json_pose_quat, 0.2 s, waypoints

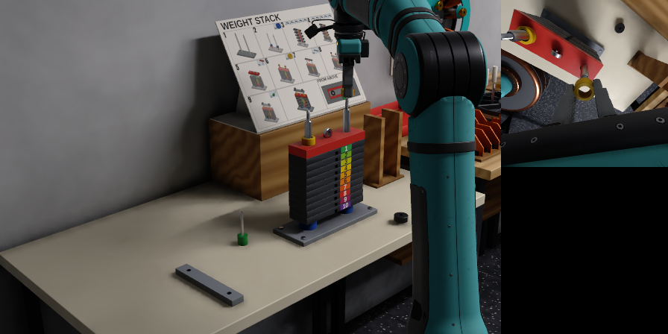R 647 -359 315, 0 0 -100, 75 -66 0, 27. Camera -451 761 719, 74 -57 -35, -61 -79 -3
{"arm": {"position": [0.647, -0.359, 0.315], "rotation": [0.000, 0.912, 0.410, -0.001], "gripper": 0.027}}

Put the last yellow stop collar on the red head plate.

{"arm": {"position": [0.647, -0.358, 0.292], "gripper": 0.000}}
